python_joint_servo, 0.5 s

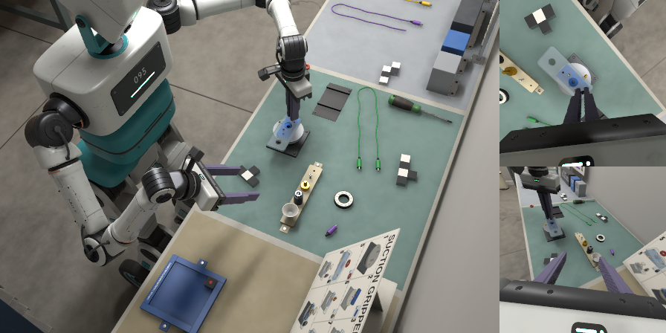R joints 37 24 -13 120 -114 95 -12, 486 -76 177, 37 68 -63, 88 -48 0, 80. L joints 85 53 -79 105 -91 97 -72, 455 253 85, 1 0 -100, -84 55 -1, 8. Torso joints 356. Base. Camera 906 -639 1243, -33 47 -82, 86 50 -6
right.servo_j([0.652, 0.415, -0.235, 2.087, -1.988, 1.652, -0.210])
right.gripper.move(0.080)
left.servo_j([1.480, 0.917, -1.383, 1.824, -1.596, 1.689, -1.250])
left.gripper.move(0.008)
torso.move(0.356)
base.move(0.000, 0.000, 0.000)

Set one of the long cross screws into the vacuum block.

right.servo_j([0.655, 0.414, -0.236, 2.085, -1.988, 1.653, -0.209])
left.servo_j([1.476, 0.913, -1.382, 1.818, -1.600, 1.693, -2.343])
left.gripper.move(0.000)
